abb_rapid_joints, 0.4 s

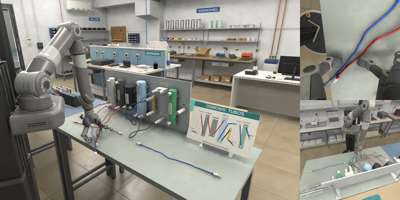R joints -57 49 -8 133 -12 -4 35, 310 250 9, 8 -4 -100, 85 52 5, 38, tips 0 -32 158, 30 125 157, 0 29 160, -30 125 157. Torso joints 928. Base. Camera 224 -1013 670, 34 89 -31, 93 -36 -1
MoveAbsJ [-56.9,49.2,-7.8,132.9,-12.2,-3.9,34.6], vmax, fine, tool0;
g_MoveTo 37.7;
Set_thumb [0.0,-31.7,158.0];
Set_index [30.3,124.8,156.7];
Set_middle [0.0,29.2,160.2];
Set_ring [-30.3,124.6,157.1];
Set_torso [928.2];
Set_base [0.0,0.0,0.0];

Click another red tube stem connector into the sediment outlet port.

MoveAbsJ [-62.1,44.2,-13.5,136.1,-7.2,3.8,38.7], vmax, fine, tool0;
g_MoveTo 25.3;
Set_thumb [0.0,-26.3,157.9];
Set_index [30.3,125.0,156.8];
Set_middle [0.0,22.1,160.1];
Set_ring [-30.3,124.2,157.9];
